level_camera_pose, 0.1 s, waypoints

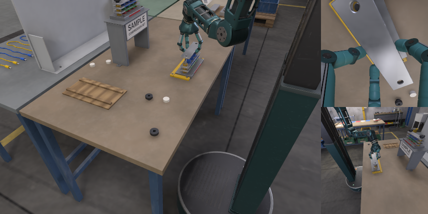R 135 529 1083, 4 100 1, 7 1 -100, 45, tips 0 -24 150, 39 23 153, -20 12 149. Base. Camera 1442, -1 65 76, 100 2 0
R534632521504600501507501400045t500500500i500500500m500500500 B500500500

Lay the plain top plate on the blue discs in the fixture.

R534633521504600501507501400030t500507497i478487494m511494494
